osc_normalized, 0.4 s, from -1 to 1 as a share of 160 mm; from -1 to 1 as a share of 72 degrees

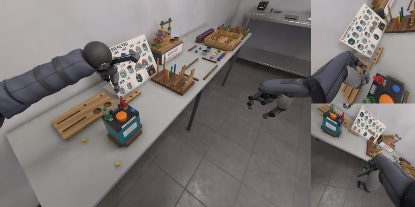R 384 -370 292, 0 0 -100, 85 52 1, 17, tips 15 24 124, 15 70 125, 7 43 74, -10 40 66, -22 39 60. L 600 112 256, 1 0 -100, -99 -14 -1, 12, tips 16 -27 124, 16 -63 125, 7 -45 62, -10 -43 56, -22 -41 51. Base. Head -6 46. Camera 130 -9 621, 69 -7 -72, -10 -99 0

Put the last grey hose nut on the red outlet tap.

[0.000, 0.000, 0.000, 0.000, 0.000, 0.000, 0.63, 0.000, 0.000, 0.000, 0.000, 0.000, 0.000, 0.000, 0.000, 0.000, 0.000, 0.000, 0.000, 0.000, 0.000, 0.000, -0.071, -0.053, -0.094, 0.000, -0.002, 0.060, 1.00, 0.000, 0.000, 0.000, 0.000, 0.000, 0.000, 0.000, 0.000, 0.000, 0.000, 0.000, 0.000, 0.000, 0.000, 0.000, 0.000, 0.000, 0.000, 0.000, 0.000]
